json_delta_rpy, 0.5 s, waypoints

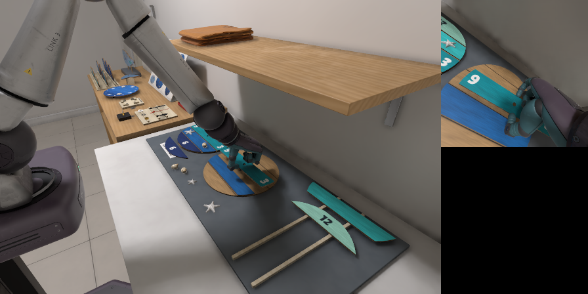R 584 -35 41, -1 0 -100, 100 -4 -1, 25, tips 16 20 107, 17 74 107, 6 44 65, -10 41 59, -21 41 53. Base. Camera 224 -547 492, 41 75 -52, 86 -50 -4

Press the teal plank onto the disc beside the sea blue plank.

{"arm": {"position": {"x": 1.6, "y": 24.1, "z": -7.2}, "rotation": {"roll": -0.1, "pitch": -0.2, "yaw": -0.2}, "grip": 0.10, "thumb": {"thumb_x": 0.2, "thumb_y": 2.1, "thumb_z": -1.1}, "index": {"index_x": 0.5, "index_y": -2.1, "index_z": -0.4}, "middle": {"middle_x": 0.0, "middle_y": 0.1, "middle_z": 0.0}, "ring": {"ring_x": -0.3, "ring_y": 0.3, "ring_z": -0.3}, "little": {"little_x": 0.5, "little_y": -0.1, "little_z": 0.0}}}
